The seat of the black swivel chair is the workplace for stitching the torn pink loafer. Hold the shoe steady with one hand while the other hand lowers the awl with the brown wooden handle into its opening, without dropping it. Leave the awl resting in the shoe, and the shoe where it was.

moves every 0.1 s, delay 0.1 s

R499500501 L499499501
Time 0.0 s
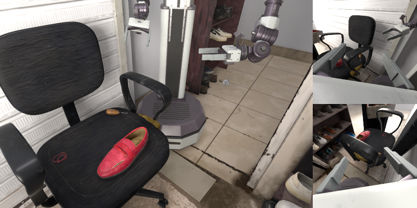C537 R475584489492550414401485500104e494501592 L548578443401507507508515599104e623510475

R497501497500498504500 L496495498501501501500
R494502491501495509500 L490489494502501501500
R490504482502492515500 L481481488503502502500
R485506475504489521460 L475475484505503503460
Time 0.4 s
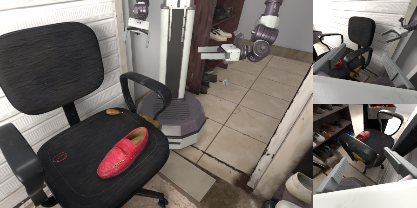C537 R474584487492550414403477496104e493502591 L545575442401506508509513599104e623510474

R482508469506487526460 L469471480506504503460
R480509465509486530460 L465467477507504502460
R479509463512486530460 L464466476507503501460
R478509462515487530461 L463466475507503500460
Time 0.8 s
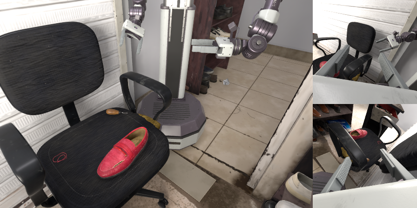C537 R467588474488554417420445476078e487510584 L533564433401501514514505599078e619506467

R478510462519488528500 L463467474507502498460
R480510461522488526500 L463468474507501496460
R480509460525488523500 L462469474506500495465
R480508461528488518500e490529438 L463470473506500494500
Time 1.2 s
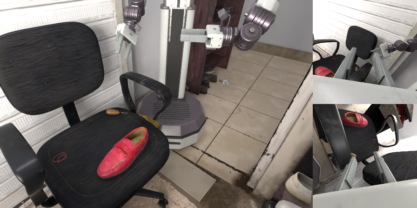C537 R458592458478569431451431447044e485520570 L518551423401503516516494599042e614500457

R481504462531487512500 L462470472506499492500
R481500464533486506500 L463471472505497490500
R478494471533485498500 L462471473505496489500
R473487483531485491500 L463472473505495488500
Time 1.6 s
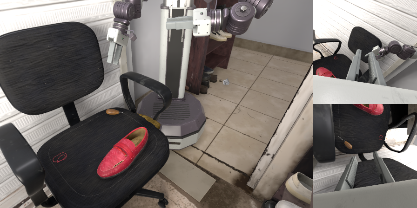C537 R451593442477589460474455415044e478531543 L503539411402513515513485598021e607492448

R471484495528486486500 L466473474505494487500
R476485503523487482500 L469474477504494486500
R484488506517490482500 L477479482503494488500
R490492506511493486500 L484485487501496492500
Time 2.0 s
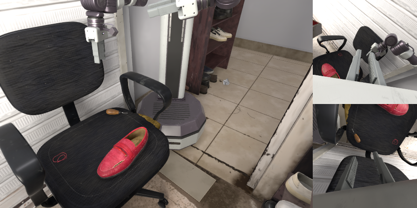C537 R440588439501600491486491401044e476532514 L489529401405529509502477597021e600481440

R495495505506496492500 L492492494501498496500
L497495498500499498500
hold
R501499501501500500500
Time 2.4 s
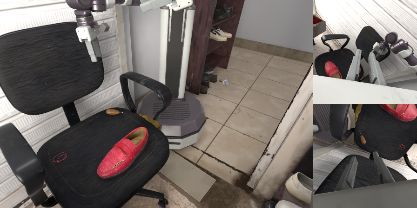C537 R438586440512599499491500400044e475530503 L486527398407535506497476597021e596475437

hold
R500500500500500500500
hold
hold
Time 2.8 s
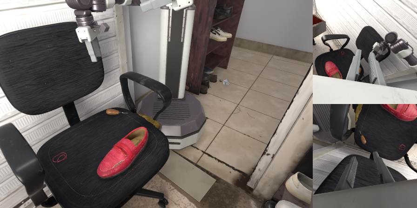C537 R438586440512599500491501400044e474530503 L486527398407535506497476597021e596475437

L501498502
L502498503
hold
hold
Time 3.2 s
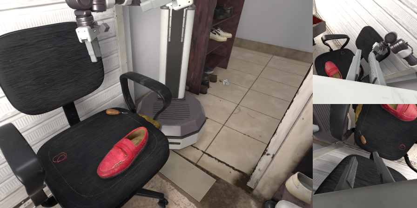C537 R438586440512599499491500400044e474530503 L486526398407535506497476597021e597475437

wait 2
R500502501e498503499 L501502501e498506500
R501507501e498508499 L501507501e498511500
R501513501e498514499 L501513501e498516500
R501517501e499519498 L500518501e498519500
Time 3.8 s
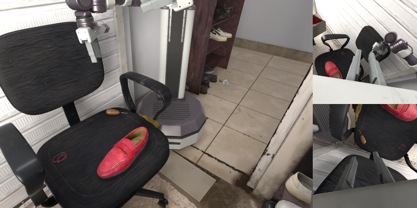C537 R438588440512599499491500400044e474531503 L486528398407535506497476597021e597477437

R500522501e499522498 L500523501e497523500
R500527501e499523498 L500527501e496526500
R500528500e499522498 L501527502e496526501
R501525500e499522498 L501525502e497525501
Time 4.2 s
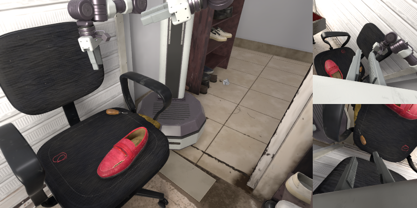C537 R438597440512599499491501400044e474540503 L486537398407535506497476597021e596486437

R501521501e499522499 L501522502e498523500
R501521501e499522499 L501521501e498523500
R500520501e498522499 L501520501e498522500
R500521501e498522498 L500521501e498522500
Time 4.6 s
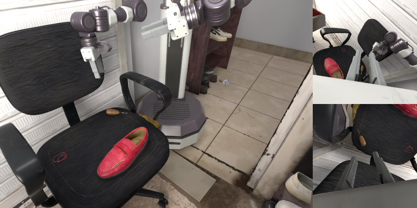C537 R438607440512599499491500400044e474549503 L486547398407535506497476597021e596495437

R500522501e499522499 L500522501e498523500
R501522501e499522498 L500521501e498523500
R501521500e499522498 L501521501e498523500
R501521500e499522498 L501522501e498523500
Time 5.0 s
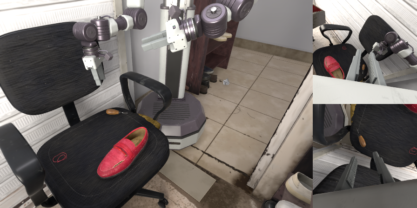C537 R438616440512599499491500400044e474558503 L486556398407535506497476597021e596504437

R501520501e499522499 L501520501e499522500
R500520501e499522499 L501520501e499522500
R500522501e499522499 L501521501e498523500
R500521501e499522498 L501521501e498522500
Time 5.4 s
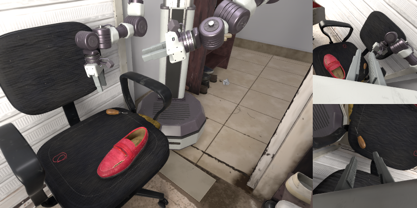C537 R438625440512599499491500400044e474567503 L486565398407535506497476597021e596513437

R501522501e499522499 L500522501e498523500
R501522500e499522499 L500522501e498523500
R500522500e499522499 L500522502e498523500
R500520501e499522498 L501520501e499522499
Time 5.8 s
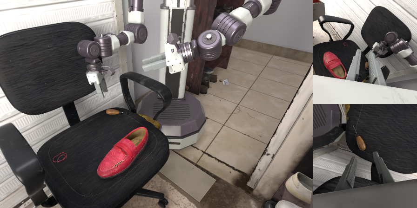C537 R438634440512599499491500400044e474576503 L486574398407535506497476597021e596522437

R500516501e499522499 L501516501e500520499
R501510501e499517499 L501510501e501515499
R500505500e498509499
L501501501
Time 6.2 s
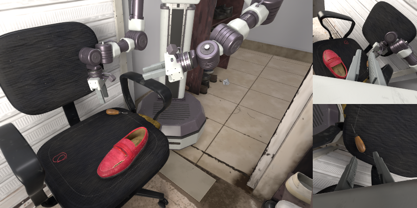C537 R438641440512599499491500400044e474584503 L486581398407535506497476597021e597530437

hold
R501500501
hold
hold
R502506502503498498500
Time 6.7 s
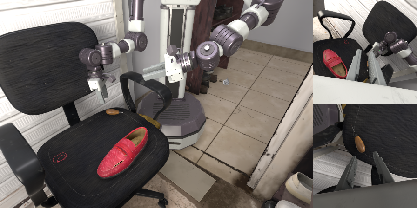C537 R438641440512599499491500400044e474585503 L486581398407535506497476597021e597531437

R504514504506497496500 L500499501
R506522505509495494500
R507528506510494493500
R508532507510494493500
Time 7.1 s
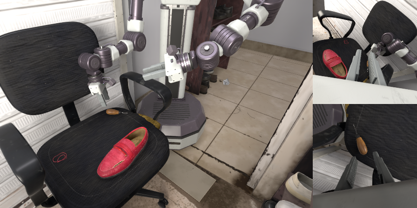C537 R439647441516598507495508400044e472584500 L486581398407535506497476597021e597531437

R509534508509495494500
R508529508506497497500
R506521506
R504514504
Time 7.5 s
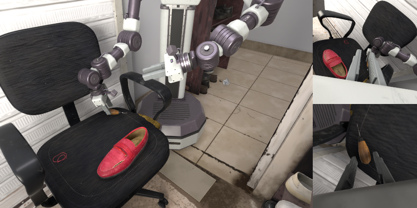C537 R442660444524595521503520402044e467581494 L486581398407535506497476597021e597531437

R503508502
R502503501
R501501501
hold
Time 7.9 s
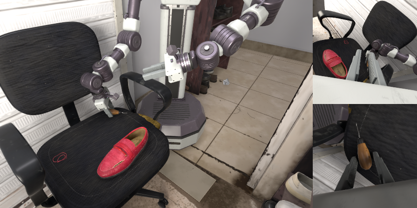C537 R443664445523595521503521402043e467581494 L486581398407535506497476597021e597531437

R501501501500500500477
hold
hold
hold
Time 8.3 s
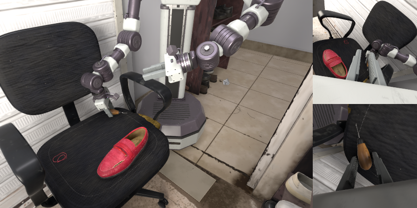C537 R443664445523595520503520402037e467581494 L486581398407535506497476597021e597531437

R500498501
hold
hold
hold
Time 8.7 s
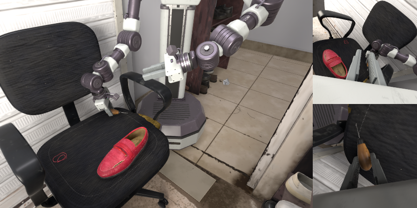C537 R443664445523595521503520402029e467581494 L486581398407535506497476597021e597531437

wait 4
R501498501
hold
hold
hold
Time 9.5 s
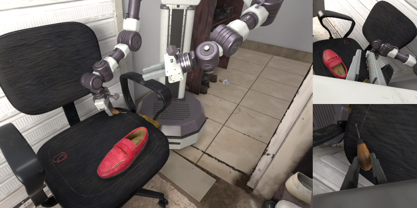C537 R444664445523595521503520402029e467581494 L486581398407535506497476597021e597531437

R501488501
R500478498500499500500
R498472487500494503500
R496472472500489507500
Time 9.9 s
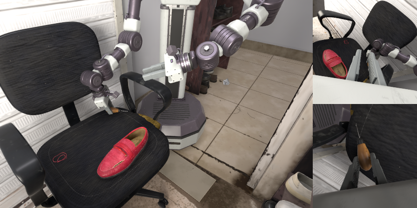C537 R443660445523595521504520402029e468582495 L486581398407535506497476597021e597531437

R494473457498484511500
R494477449495480513500
R495481444492477514500
R496483442490476514500
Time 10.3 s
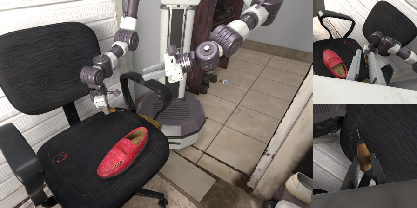C537 R441650429506598521521519404029e463578487 L486581398407535506497476597021e597531437

R497484439488475514500
R499485438487474514500
R500485438485472514500
R501485437483471513500
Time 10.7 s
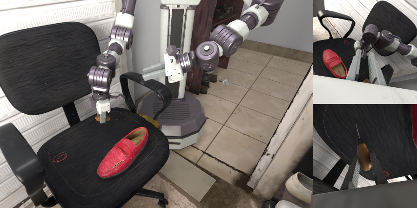C537 R440644405481598505549514414029e460571477 L486581398407535506497476597021e597531437

R502486440483470512500
R504487441482469510500e489485485
R505488446482469509500
R506488449483468507500
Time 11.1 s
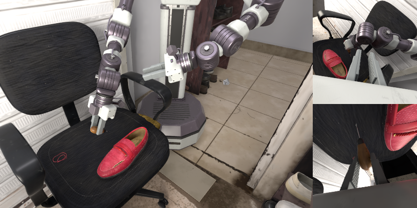C537 R440639381469591473578508438029e456566471 L486581398407535506497476597021e597531437

R508487454484468506500
R510485458484467504500
R511483465484466503500
R511481471485466503500
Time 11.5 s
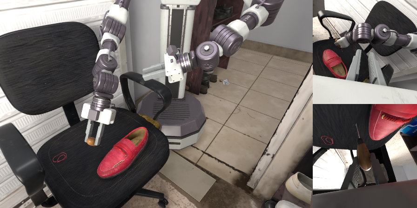C537 R443635362480580443597507475029e452561467 L486581398407535506497476597021e597531437

R512478480486466502500
R514473486487465501500
R515468495488465501500
R517464502489465502500
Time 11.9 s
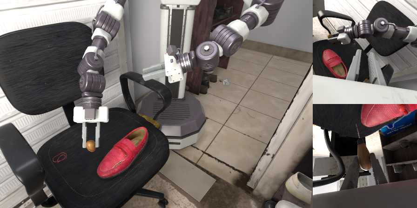C537 R447627352509567426597510521029e446555464 L486581398407535506497476597021e597531437

R517461510491464503500
R519456515493463504500
R520453520495464506500
R520451525497465507500e495455478
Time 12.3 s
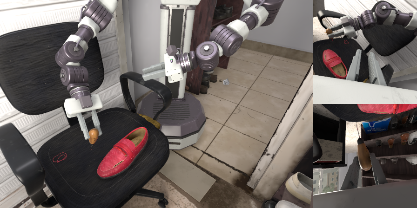C537 R453613354542559431576519562029e440542457 L486581398407535506497476597021e597531437

R521451529499464508500e499453478
R520451531501464510500e504450477
R521454532503465512500e509451480
R522456532503466514500e514452481
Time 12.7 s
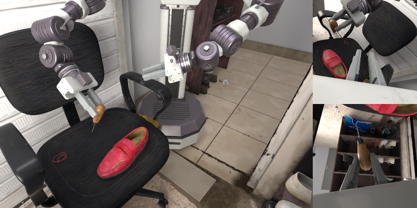C537 R460595363563564455536528589029e438524450 L486581398407535506497476597021e597531437

R522459533504466515500e519452482
R522462534505467516500e523452484
R523466536505467517500e527453487
R525470536504468517500e531457487
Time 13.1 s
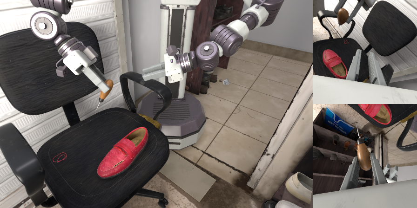C537 R467580374561578488488525596029e442505444 L486581398407535506498476597021e597531437

R528476537504468517500
R531483538503468517500
R534492537503470516500
R535500533503474513500
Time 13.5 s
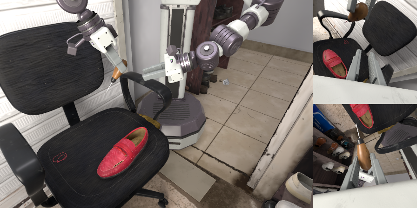C537 R476570387541590514444513582029e452488440 L486581398407535506498476597021e597531437

R529504525502481509500
R520504517501488506500
R510502509500494503500
hold
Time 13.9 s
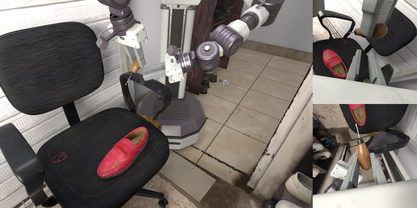C537 R487571396521594525423501563029e462482439 L486581398406535506498476597021e597531437

hold
hold
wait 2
R501499503
hold
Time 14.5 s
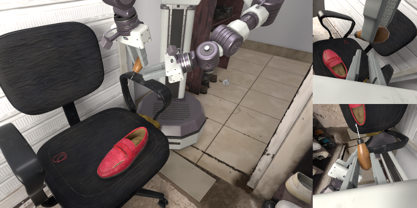C537 R488571397520595525421500562029e463482439 L486581398407535506497476597021e597531437

R500499503
hold
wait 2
R501501502 L500500501
R501504502e507508498 L500504501e498505500
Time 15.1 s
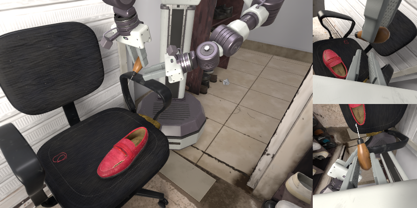C537 R488571397520595525421500562029e462482439 L486581398407535506497476597021e597531437

R500510503e506513499 L501509502e498511500
R500515503e506518499 L501515501e498517500
R500520502e506523499 L500519501e497521500
R500524502e506527498 L500525501e496525500
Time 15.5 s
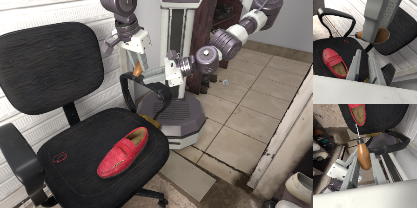C537 R488576397520595526421500562029e462486439 L486586398407535506497476597021e597534437

R500527502500500500500e505529498 L500527501e496526500
R500526502e505529498 L501526501e496526500
R501523502e505527498 L500523502e497524500
R501522502e505525499 L500522502e497524500
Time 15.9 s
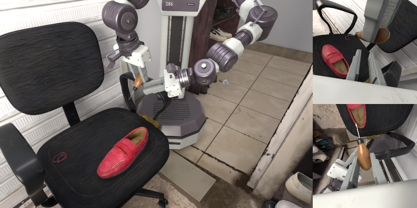C537 R488587397520594526421500562029e463496439 L486597398407535506497476597021e596544437

R500522502e505525499 L500522501e497524500
R500522502e505526499 L500521501e497524500
R500522502e504526499 L500522501e497524500
R500523502e504527499 L500523501e497524500
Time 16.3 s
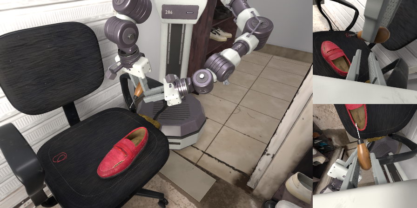C537 R488596397520595526421500562029e463505438 L486606398406535506497476597021e596554437

R500523502e504527499 L501523501e497525500
R500523502e505526499 L501522501e497524500
R501521502e505525499 L501521501e498523500
R501522502e505526499 L500522501e497523500
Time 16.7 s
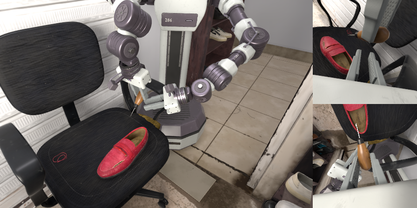C537 R488606397520594526421500562029e463515438 L486616398407535506497476597021e596563437

R500522502e504525499 L500521501e497523500
R500521502e504524499 L500521501e497522500
R500520502e504524499 L500520501e498522500
R500521502e505525499 L500521501e498523500
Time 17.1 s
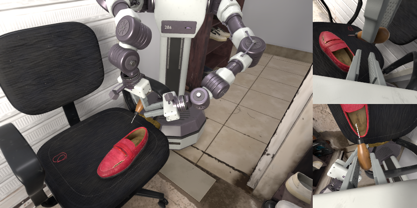C537 R488615397520595526421500562029e463524438 L486625398407535506497476597021e596572437

R500522502e505526499 L500521501e498524500
R500521501e505525499 L500521501e498523500
R500517501e504523499 L500518501e499521499
R500512502e504518500 L501513501e500517499
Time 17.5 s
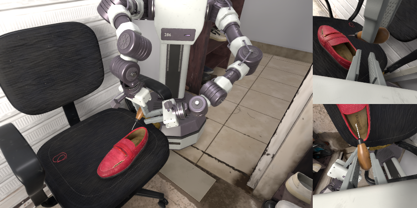C537 R488624397520594526421500562029e463533438 L486634398407535506497476597021e596581437

R500507502 L501507501
R501502502
hold
L500500501
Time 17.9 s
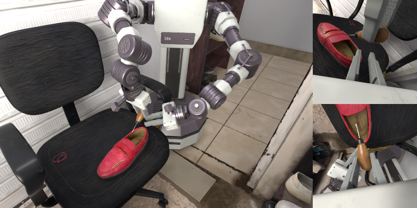C537 R488626397520595526421500562029e463537439 L486636398406535506497476597021e597585437

hold
hold
L494504501
L487509501500499500500
L481514502
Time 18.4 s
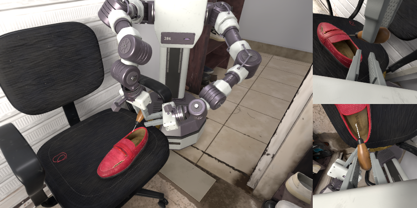C537 R488626397520595526421500562029e463537439 L486637398406535506497476597021e596586437

L480517501
L485517501
L492516501
L498511501
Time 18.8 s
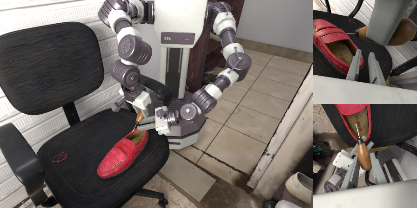C537 R488626397520595526421500562029e463537439 L478643399406535506497475597021e587590438

L500507501
hold
hold
hold
